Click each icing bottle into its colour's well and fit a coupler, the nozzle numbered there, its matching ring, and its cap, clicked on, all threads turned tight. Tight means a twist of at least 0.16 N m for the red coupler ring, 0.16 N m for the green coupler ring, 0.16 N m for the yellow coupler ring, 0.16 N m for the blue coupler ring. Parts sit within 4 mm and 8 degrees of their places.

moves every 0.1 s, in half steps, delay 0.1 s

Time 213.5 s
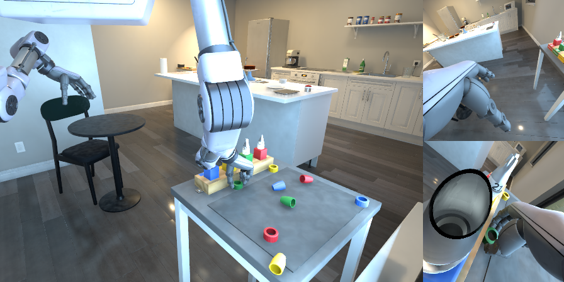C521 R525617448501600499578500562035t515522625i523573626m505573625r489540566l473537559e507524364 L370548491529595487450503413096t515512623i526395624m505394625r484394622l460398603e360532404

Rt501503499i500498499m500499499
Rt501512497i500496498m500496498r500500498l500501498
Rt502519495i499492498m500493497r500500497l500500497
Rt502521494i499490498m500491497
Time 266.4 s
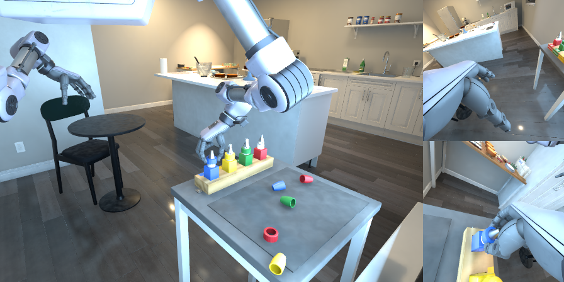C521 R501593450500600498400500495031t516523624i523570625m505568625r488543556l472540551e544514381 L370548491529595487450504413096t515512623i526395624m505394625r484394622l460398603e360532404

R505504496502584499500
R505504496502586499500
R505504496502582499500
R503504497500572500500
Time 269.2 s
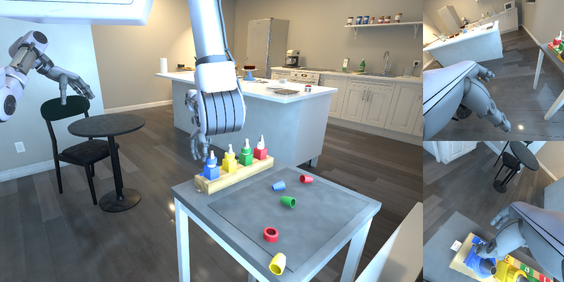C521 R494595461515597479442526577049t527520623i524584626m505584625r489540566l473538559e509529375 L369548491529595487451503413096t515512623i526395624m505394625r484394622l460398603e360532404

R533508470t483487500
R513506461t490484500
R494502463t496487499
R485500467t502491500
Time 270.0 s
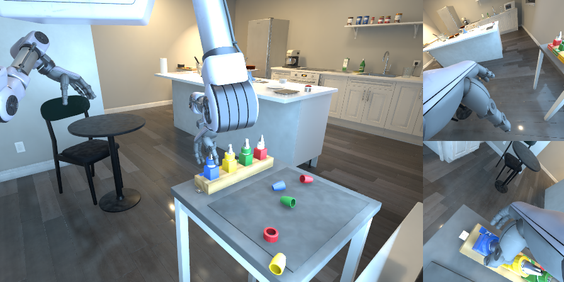C521 R495597451516597479440526576069t509500623i524584626m505584625r489540566l473538559e506526367 L370548491529595487450503413096t515512623i526395624m505394625r484394622l460398603e360532404

R476500524t506508501
R488500532t503509500
R504498538t500511500
R517498538t497511500
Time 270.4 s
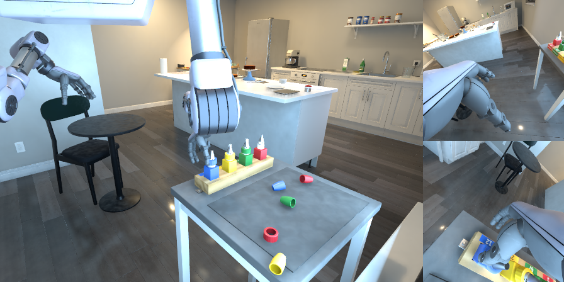C521 R491597455516597479440526576066t521503624i524584626m505584625r489540566l473538559e502529371 L370548491529595487450503413096t515512623i526395624m505394625r484394622l460398603e360532404

R531498530t493509500
R539500524t487507500
R546502510t483500501
R543506487t486492501
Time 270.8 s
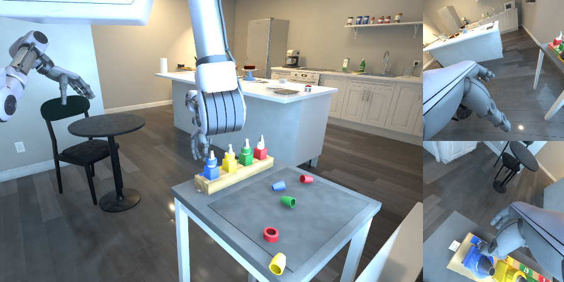C521 R495596461516597480441526577048t520521623i524584626m505584625r489540566l473538559e510529375 L370548491529595487451504413096t515512623i526395624m505394625r484394622l460398603e360532404

R526506471t492488501
R512504464t498486500
R501504462t502487500
R490502463t506490500
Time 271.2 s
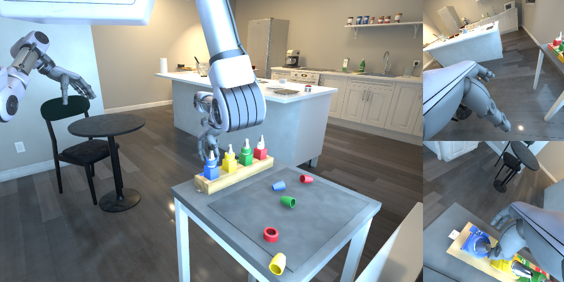C521 R500597456516597480440526576058t506511624i524584626m505584625r489540566l473538559e515525370 L370548491529595487450504413096t515512623i526395624m505394625r484394622l460398603e360532404

R489500476t507495500
Rt506499500
R501500502t504503500
Rt502505500
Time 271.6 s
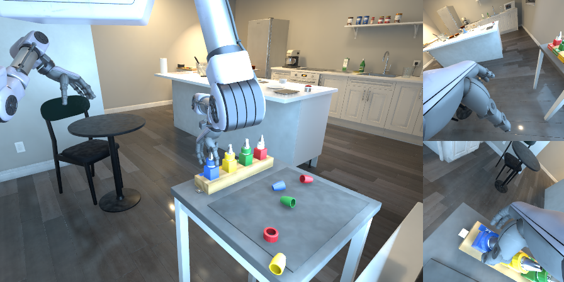C521 R499597452516597480440526576065t514504624i524584626m505584625r489540566l473538559e513525367 L370548491529595487450504413096t515512623i526395624m505394625r484394622l460398603e360532404

R497500499
R484500498t500504501
R471500498t500504501
R462500504t501506501
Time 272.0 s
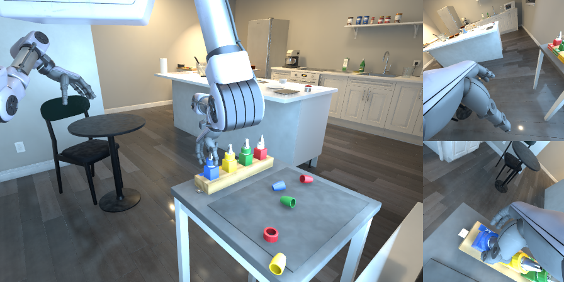C521 R497597452516597480440526576065t514504624i524584626m505584625r489540566l473538559e509525367 L370548491529595487450504413096t515512623i526395624m505394625r484394622l460398603e360532404

R466500513
R478500525t501509500
R491498533t499510500
R505498535
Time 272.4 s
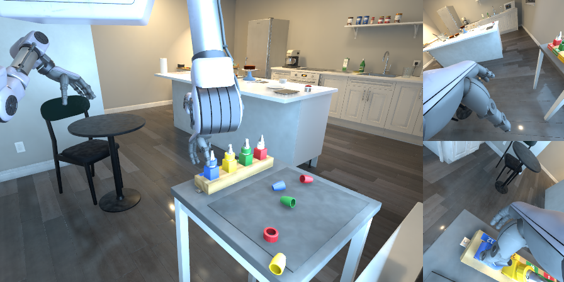C521 R491597454516597479440526576063t519507625i524584626m505584625r489540566l473538559e502528369 L370548491529595487450503413096t515512623i526395624m505394625r484394622l460398603e360532404

R516500536t495507499
R531500530t491505499
R540502521
R542504501t489493500
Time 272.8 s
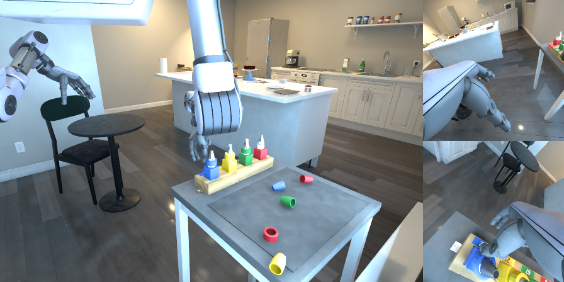C521 R494597461515597480441526576048t519521623i524584626m505584625r489540566l473538559e507529375 L370548491529595487451504413096t515512623i526395624m505394625r484394622l460398603e360532404

R535504484t493489501
R524504471t496486501
R512502464t500487500
R503502457t503489500
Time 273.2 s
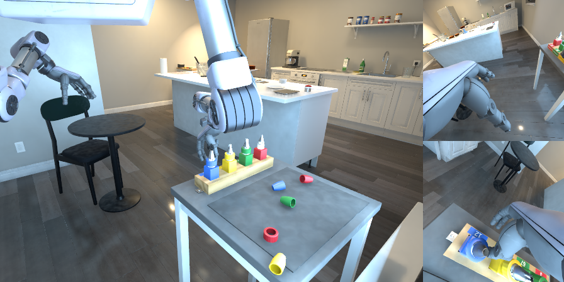C521 R500597458516597480440526576055t507514624i524584626m505584625r489540566l473538559e515526372 L370548491529595487450504413096t515512623i526395624m505394625r484394622l460398603e360532404

R496502456500498500500t506492500
R495500469502480504500t507496500
R501496487501456508500t504501500
R506494495500436511500t502504500
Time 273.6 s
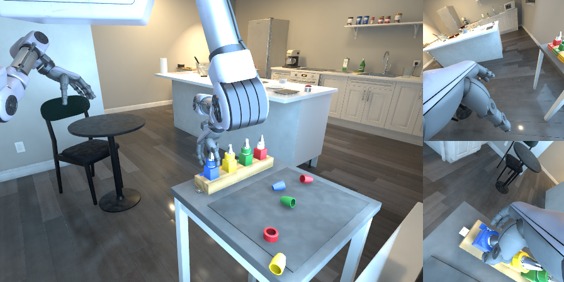C521 R499598451516597482432524569065t514504624i524584626m505584625r489540566l473538559e519523368 L370548491529595487450503413096t515512623i526395624m505394625r484394622l460398603e360532404

R506494495500426515500t501505501
R504494494500420515500
R506494495501416517500
R506494495501416517500
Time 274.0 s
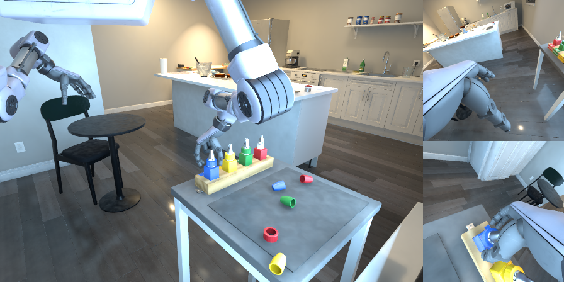C521 R500596450514599491404516524060t515509625i524584626m505584625r489540566l473538559e531521377 L370548491529595487450504413096t515512623i526395624m505394625r484394622l460398603e360532404

R506494495500418515500
R506494495500420515500
R505496496500420515500
R505496498499430513500
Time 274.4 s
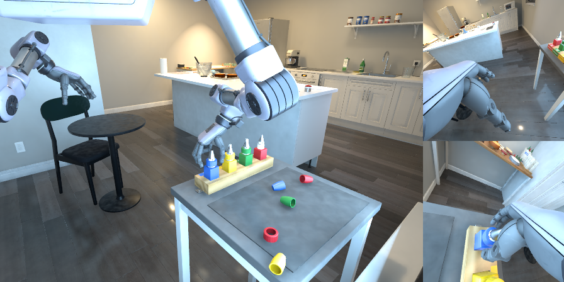C521 R501595449506600499406505466060t515509625i524584626m505584625r489540566l473538559e532524386 L370548491529595487450503413096t515512623i526395624m505394625r484394622l460398603e360532404

R504496498500448511500
R504498498500470504500
R502498499498488501500
hold
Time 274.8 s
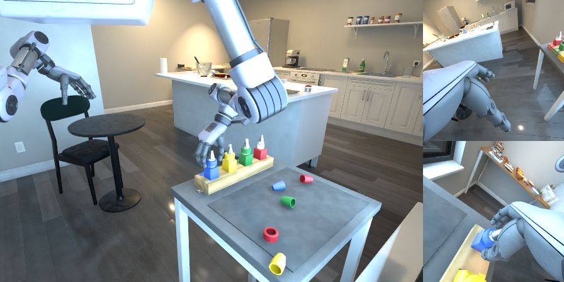C521 R502595449500600500422500438060t515509625i524584626m505584625r489540566l473538559e529527390 L370548491529595487450503413096t515512623i526395624m505394625r484394622l460398603e360532404

R500500500
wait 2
Rt500502500i500497500m500497500
Rt500504500i500496500m500495500
Ri500496500m500495500
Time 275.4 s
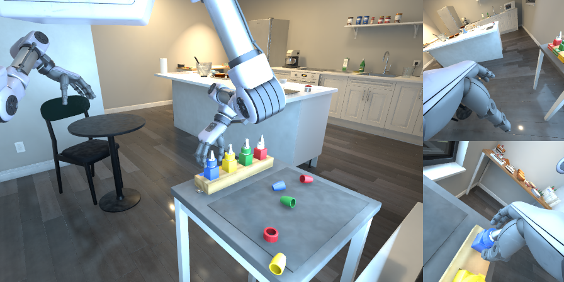C521 R502595449500600500422500438058t515510625i524583626m505583625r489540566l473538559e529527390 L370548491529595487450503413096t515512623i526395624m505394625r484394622l460398603e360532404

Rt500504500i500496500m500495500
Rt500504500i500495500m500495500
Rt500504500i500495500m500495500
Rt500504500i499494500m500495500
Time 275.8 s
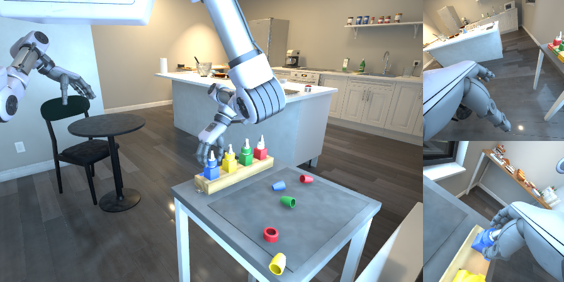C521 R502595449500600500422500438047t515515625i523577626m505576625r489540566l473538559e529527390 L370548491529595487450503413096t515512623i526395624m505394625r484394622l460398603e360532404

Rt500504500i499494500m500495500
Rt500505500i499494500m500495500
Rt500505500i499494500m500495500
Rt500505500i499494500m500499500
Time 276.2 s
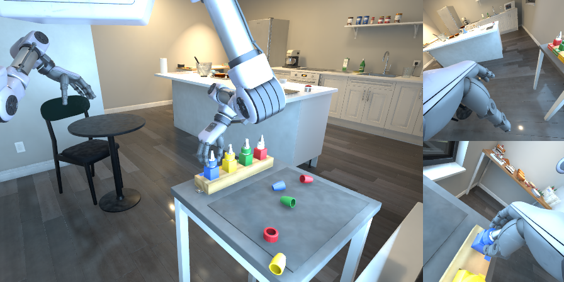C521 R502595449500600500422500438036t515520625i523570626m505571625r489540566l473538559e529527390 L370548491529595487450503413096t515512623i526395624m505394625r484394622l460398603e360532404

Rt500502500i500498500
Rt500510498i500495498m500496498r500500499l500500499
Rt501516496i499492497m500492497r500500497l500500497
R500500500500510500500t501516496
R500500500500528500500t501516496i499491498m500491498r500500497
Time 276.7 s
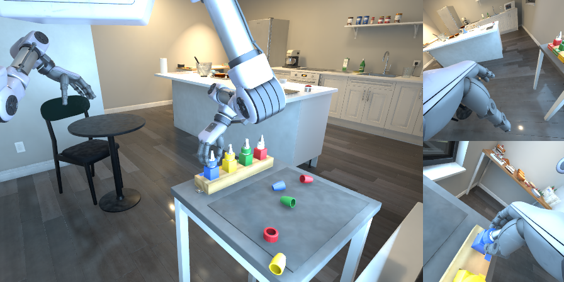C521 R502595448500600500420500440032t515522624i522568625m505570625r489540563l473538557e530526390 L370548491529595487450503413096t515512623i526395624m505394625r484394622l460398603e360532404

R500500500500550500500r500500497l500500498
R500500500500568500500t502517496i499491498l500500498
R501500502502580499500t504519496i499490498m500490497r500500497l500500498
R499500503503584501500t505521495i499489497m500488496r500501497l500501498
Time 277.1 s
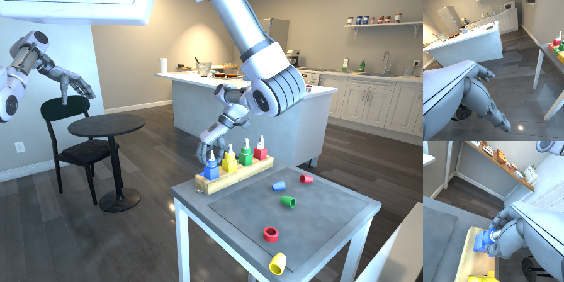C521 R502595448501600499402500480031t513523624i522567625m505570626r489540560l473538555e540518383 L370548491529595487450503413096t515512623i526395624m505394625r484394622l460398603e360532404

R500500504503586501500m500487495l500501498
R502500504502586499500t506521494r500501498l500501498
R502500505502586499500m500486495r500501498l500501498
R502500505504586498500
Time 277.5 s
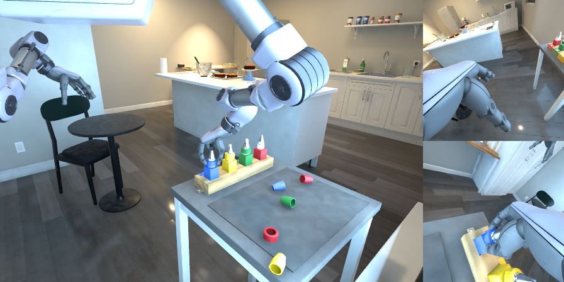C521 R501595447499600498408500540028t515526624i522565625m505572626r488541557l473539552e542511371 L370548491529595487450503413096t515512623i526395624m505394625r484394622l460398603e360532404

R507500510504580498500t504518495m500483494r500501499l500501499
R507498510504570498500
R512498512503548497500t501513497i500495499m500482494r500501499
R515498513502522495500t500515496i500495499m500486496
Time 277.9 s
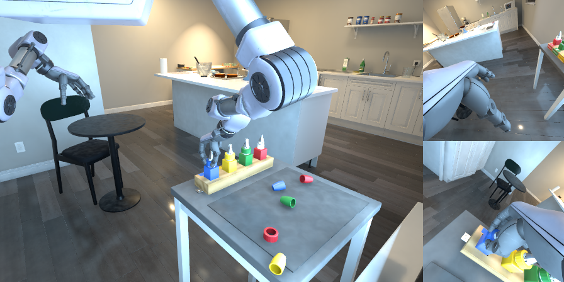C521 R499595447498600499437499578019t518532622i522559623m505572626r488542556l472540551e529512359 L369548490529595487451503413096t515512623i526395624m505394625r484394622l460398603e360532404

R519496513502508495500t499512496
R519498513
hold
Rt499506498i500498499m500493498
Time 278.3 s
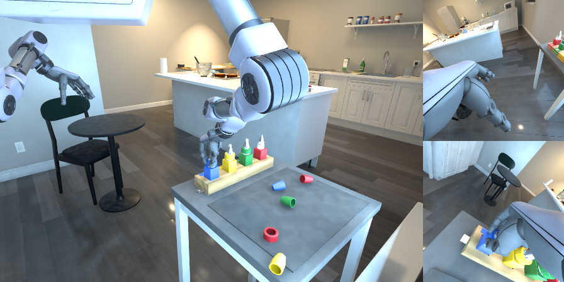C521 R499595447498600499439500580019t518532622i522559624m505572626r488543555l472540551e528512358 L369548490529595487450503413096t515512623i526395624m505394625r484394622l460398603e360532404

Rt500500501i500501500m500499500
Rt500499500m500501500
Rt500499500
Rt500499500i500501500
Rt499498500m500500499
Rt499494500i501505500m500503499r500500501
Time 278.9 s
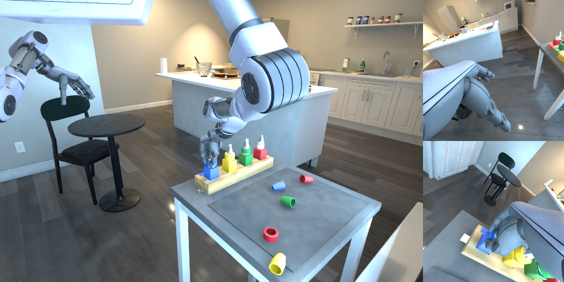C521 R499595446498600499440500580023t519531623i522562624m505576626r488543555l472540551e528512358 L369548490529595487450503413096t515512623i526395624m505394625r484394622l460398603e360532404

Rt498488501i501515501m500507499r500498505l500499504
Rt498487501i502521501m500508499r500497506l501498505
Rt498490501i502520500m500505499r500497507l501498506
Rt498494501i501509500m500500499r500499506l500499504
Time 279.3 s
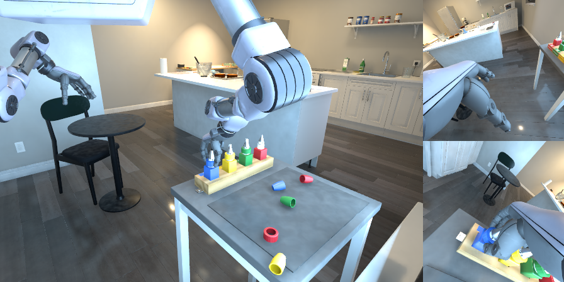C521 R502595449500600500440500580050t516518624i524581625m505584625r489540561l473538556e529512359 L371548491529595487450504413096t515512623i526395624m505394625r484394622l460398603e360532404

Ri500499500m500497500l500500503
Ri499495501m500496501
Rr500500501
Rl500500501
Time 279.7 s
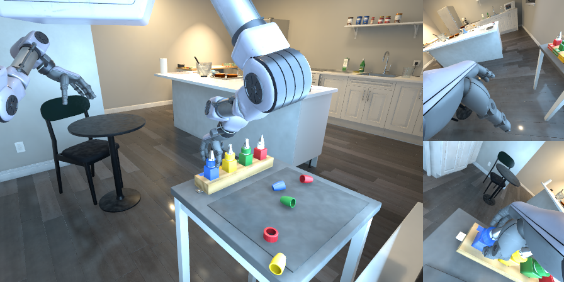C521 R501595448500600500440500580050t515515625i523580625m505580625r489540565l473538559e529512358 L370548491529595487450503413096t515512623i526395624m505394625r484394622l460398603e360532404

R500498500i500499500m500499500
R500488500
R500468500
R500448500499488498500
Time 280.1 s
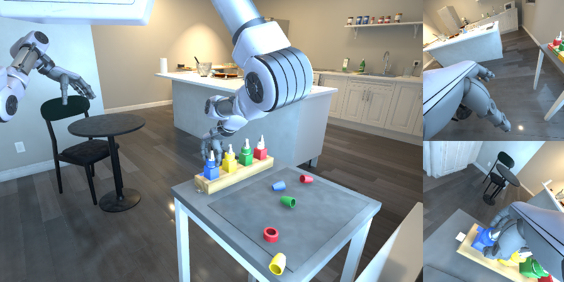C521 R501592448500600500440500580049t515515625i523579625m505579625r489540566l473538560e530511358 L370548491529595487450503413096t515512623i526395624m505394625r484394622l460398603e360532404

R502428499498470495500
R505430496496456491500
R508448488496452491500
R515474476495446489500
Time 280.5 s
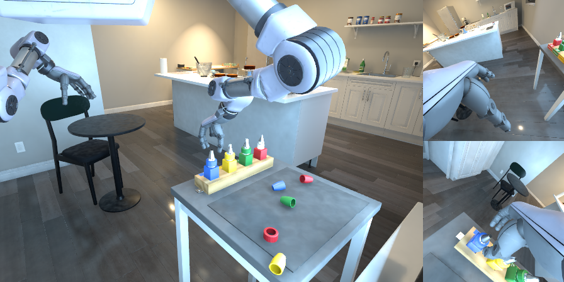C521 R502579447506600499421506561049t515515625i523579625m505579625r489540566l473538560e547501364 L370548491529595487450504413096t515512623i526395624m505394625r484394622l460398603e360532404

R525486463496432486500
R532498455499422483500
R536508453501418482500
R532520455503416481500
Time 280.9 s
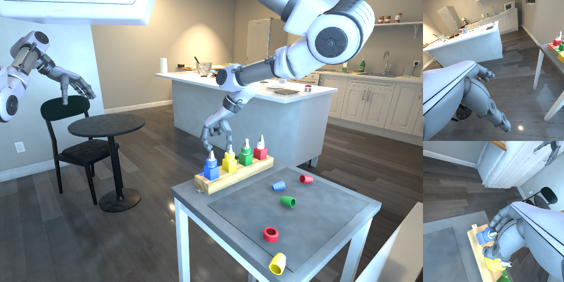C521 R509578439518598504402517512049t515515625i523579625m505579625r489540566l473538560e561490374 L370548491529595487450503413096t515512623i526395624m505394625r484394622l460398603e360532404

R531532456505414482500
R526546460509418485500
R524558465511420486500
R520556471510432489500
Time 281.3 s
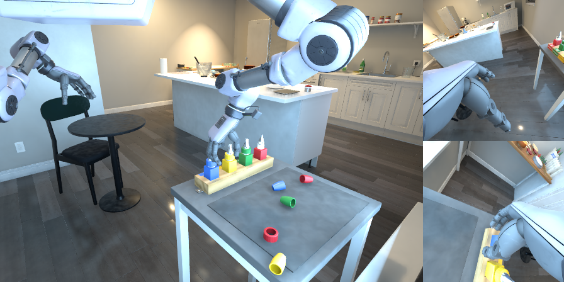C521 R515586431521595523415529456049t515515625i523579625m505579625r489540566l473538560e551499366 L370548491529595487450503413096t515512623i526395624m505394625r484394622l460398603e360532404

R515544474506456493500
R523530463499470498500
R533518446493476503500
R544514428487474506500
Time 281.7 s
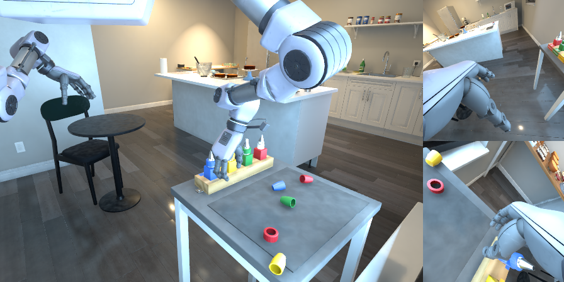C521 R520593423515595529431530435049t515515625i523579625m505579625r489540566l473538560e548499362 L370548491529595487450503413096t515512623i526395624m505394625r484394622l460398603e360532404

R552512415483466506500
R554514410479460507500
R553514408476458506500
R552514411476458504500
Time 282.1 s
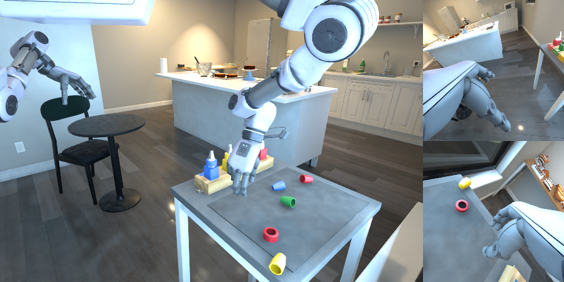C521 R530596404504598518450517415049t515515625i523579625m505579625r489540566l473538560e556489363 L370548491529595487450504413096t515512623i526395624m505394625r484394622l460398603e360532404

R551516409475458503500
R547518415478464501500
R540520427484472498500
R528524446488480499500
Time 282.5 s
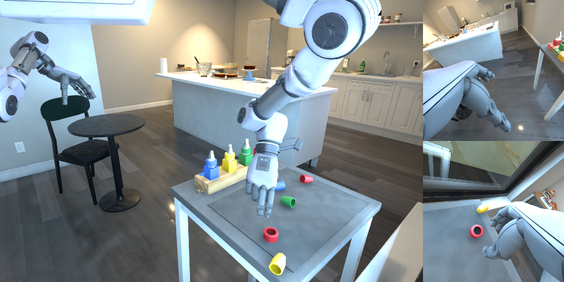C521 R540600386499600503475503403049t515515625i523579625m505579625r489540566l473538560e552490359 L370548491529595487450503413096t515512623i526395624m505394625r484394622l460398603e360532404

R516528471493488499500
R505522491
R500510500
R500502500
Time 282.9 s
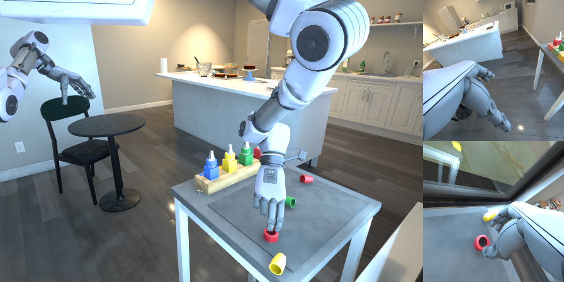C521 R542604382500600500480500402049t515515625i523579625m505579625r489540566l473538560e547494357 L370548491529595487450503413096t515512623i526395624m505394625r484394622l460398603e360532404

hold
hold
R500514500
R500530500
R500544500
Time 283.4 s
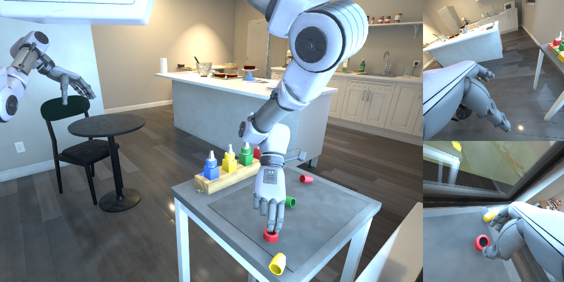C521 R542606382500600500480500402049t515515625i523579625m505579625r489540566l473538560e545497357 L370548491529595487450504413096t515512623i526395624m505394625r484394622l460398603e360532404

R501546502
R501540502
R498532501
R499518498
